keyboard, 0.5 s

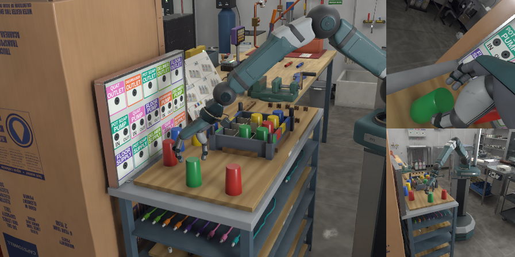R -32 571 1177, 0 100 0, -100 0 -1, 57, tips 15 11 124, 24 83 125, 6 83 125. Base. Camera 689, -2 37 93, 100 5 0

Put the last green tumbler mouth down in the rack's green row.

> f9 x9 thumb 0 5 0 index 0 -5 0 middle 0 -5 0
